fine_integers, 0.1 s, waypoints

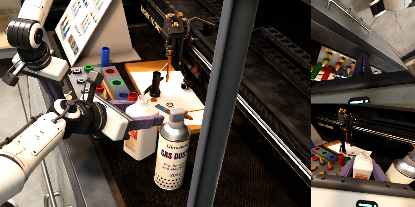R 569 63 106, 64 67 -37, 72 -69 0, 60. L 331 180 45, 16 40 -90, -93 37 0, 4. Base. Camera 559 -793 726, 2 82 -57, 100 3 8
56890,6285,10577,-21034,-8944,-14285,6012,33110,18007,4504,-15398,22804,3454,357,0,0,0

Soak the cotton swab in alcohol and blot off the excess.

56875,6299,10614,-21044,-8939,-14244,4800,33080,18025,4321,-15410,22811,3456,1157,-41,5,-4
